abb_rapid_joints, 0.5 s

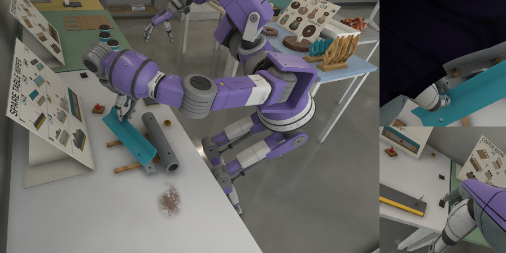R joints 60 120 -12 135 95 -51 44, 418 -316 957, 0 0 -100, 100 0 0, 96, tips 15 -12 123, 21 106 124, 4 106 125, -13 107 122. L joints 130 22 -85 57 107 -109 -108, 590 144 881, 21 22 -95, 83 48 29, 1, tips 15 -36 124, 24 -51 125, 6 -52 124, -10 -41 58. Torso joints 266. Base. Camera 568 798 1428, -23 -72 -66, -97 21 11
T_ROB_R: MoveAbsJ [59.8,120.1,-11.8,134.8,94.8,-51.2,43.6], vmax, fine, tool0;
T_ROB_R: g_MoveTo 96.0;
T_ROB_R: Set_thumb [14.9,-12.0,123.1];
T_ROB_R: Set_index [21.1,105.6,124.2];
T_ROB_R: Set_middle [3.9,106.3,125.3];
T_ROB_R: Set_ring [-12.6,106.7,121.6];
T_ROB_L: MoveAbsJ [130.3,21.5,-84.8,56.5,107.4,-109.1,-108.1], vmax, fine, tool0;
T_ROB_L: g_MoveTo 0.5;
T_ROB_L: Set_thumb [14.7,-36.3,124.1];
T_ROB_L: Set_index [24.1,-51.5,125.2];
T_ROB_L: Set_middle [6.0,-52.1,123.6];
T_ROB_L: Set_ring [-9.7,-41.0,57.7];
Set_torso [266.0];
Set_base [0.0,0.0,0.0];

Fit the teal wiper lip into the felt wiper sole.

T_ROB_L: MoveAbsJ [130.5,16.0,-83.8,51.9,108.5,-106.6,-83.7], vmax, fine, tool0;
T_ROB_L: g_MoveTo 0.0;
T_ROB_L: Set_thumb [16.9,-52.6,117.9];
T_ROB_L: Set_index [22.0,-44.2,122.3];
T_ROB_L: Set_middle [6.0,-49.1,122.6];
T_ROB_L: Set_ring [-10.8,-42.8,56.1];
